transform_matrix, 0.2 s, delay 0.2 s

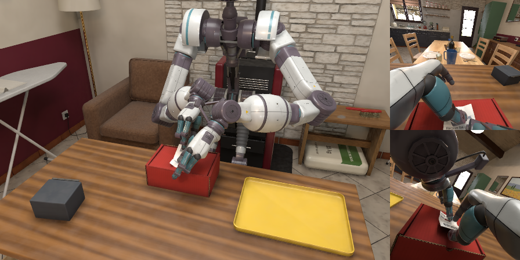R 749 -11 130, 48 1 -88, 86 -18 47, 15, tips 21 31 153, 23 79 155, 9 55 88. L 869 3 113, 19 -57 -80, -98 -19 -10, 57, tips 24 -3 152, 21 -106 155, 9 -55 93. Base. Camera 1627 307 699, -84 -27 -48, -31 95 -1
right matrix: 0.156 0.863 0.480 0.749 0.983 -0.181 0.007 -0.011 0.093 0.471 -0.877 0.130; gripper: 0.015; thumb: 0.021 0.031 0.153; index: 0.023 0.079 0.155; middle: 0.009 0.055 0.088
left matrix: 0.089 -0.977 0.194 0.869 -0.799 -0.186 -0.571 0.003 0.594 -0.104 -0.797 0.113; gripper: 0.057; thumb: 0.024 -0.003 0.152; index: 0.021 -0.106 0.155; middle: 0.009 -0.055 0.093
base: 0.000 0.000 0.000

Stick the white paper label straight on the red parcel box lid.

right matrix: 0.158 0.871 0.466 0.737 0.983 -0.182 0.008 -0.012 0.091 0.457 -0.885 0.130; gripper: 0.008; thumb: 0.021 0.038 0.153; index: 0.023 0.078 0.155; middle: 0.009 0.055 0.091
left matrix: 0.075 -0.974 0.215 0.870 -0.810 -0.186 -0.556 0.004 0.582 -0.133 -0.803 0.100; gripper: 0.051; thumb: 0.008 -0.009 0.150
